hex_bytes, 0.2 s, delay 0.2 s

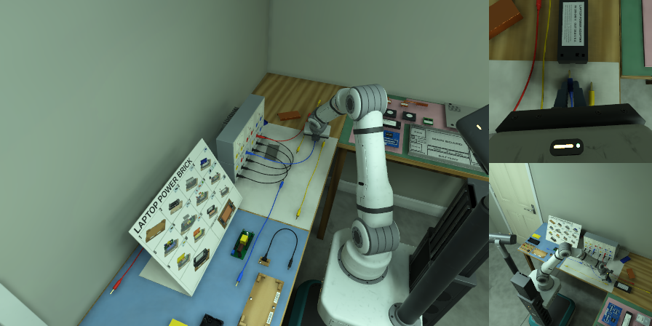R 326 949 1184, 14 87 48, 96 0 -28, 10. Base. Camera 965, -1 68 73, 100 1 0

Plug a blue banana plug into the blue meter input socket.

86D7F87438088007EAFFF800800800
